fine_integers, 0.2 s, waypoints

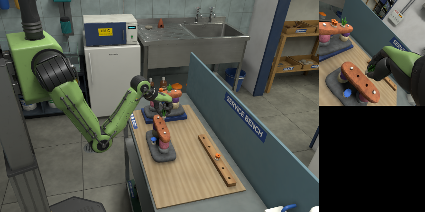R 514 -179 1068, 11 -6 -99, 99 -1 11, 6, tips 15 34 124, 24 54 125, 5 54 124, -10 43 56. Base. Camera -60 -1029 1767, 46 71 -54, 85 -52 4
51351,-17940,106843,21552,21170,586,583,1486,3355,12400,2430,5428,12516,533,5446,12450,-1013,4305,5584,0,0,0

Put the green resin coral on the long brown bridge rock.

51079,-16917,105488,21250,21588,584,0,1599,4824,11909,2223,4721,12220,532,4827,12140,-1011,4309,5577,-1,0,1
